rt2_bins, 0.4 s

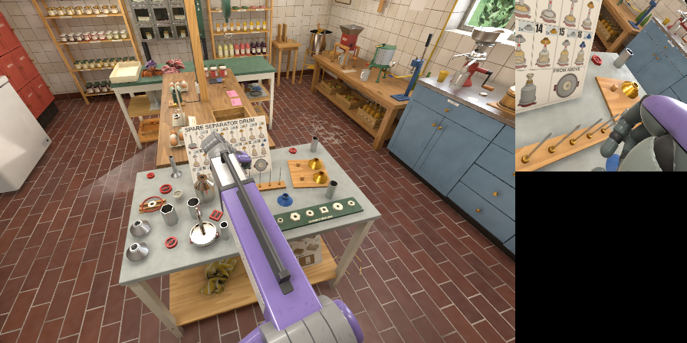R 654 -222 191, 0 0 -100, 17 -99 0, 0, tips 18 34 104, 18 61 104, 6 37 87, -9 31 78, -19 32 71. Base. Camera 25 123 833, 61 -43 -67, -57 -82 0

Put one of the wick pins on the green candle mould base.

0 136 130 123 128 128 128 255 128 128 128 128 128 128 128 128 128 128 128 128 128 128 128 128 128 128
